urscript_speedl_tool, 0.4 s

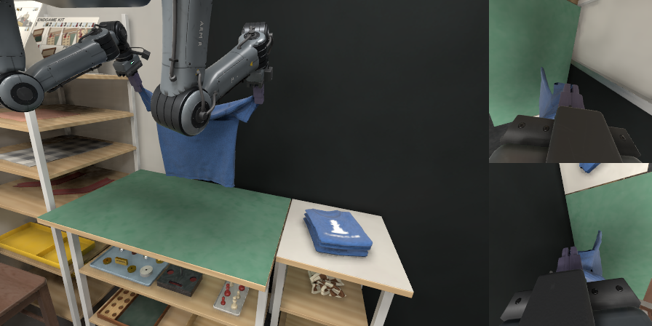R 56 66 872, 15 86 49, -26 51 -82, 3. L -422 65 1022, 15 86 48, 26 -50 83, 3. Base. Camera 571, 2 33 94, 100 -7 0

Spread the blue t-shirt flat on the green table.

speedl(in_tool([-0.001, -0.085, -0.030, 0.15, 0.01, -0.01]), a=5) # right
rq_move(253) # right
speedl(in_tool([0.000, 0.086, -0.029, -0.17, 0.00, 0.00]), a=5) # left
rq_move(255) # left
set_base([0.000, 0.000, 0.000])
